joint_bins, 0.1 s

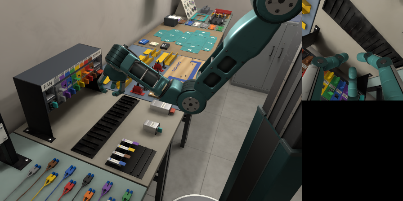R joints 18 18 99 -49 -92 -101, 487 -242 170, 25 -26 -93, 25 95 -19, 26, tips 0 -19 153, 16 9 153, -23 13 155. Torso joints 811. Base. Camera 395 551 684, -8 -81 -58, -100 4 7

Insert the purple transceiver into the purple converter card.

123 122 132 131 121 124 38 128 128 128 128 128 128 128 128 128 128 128 128 128
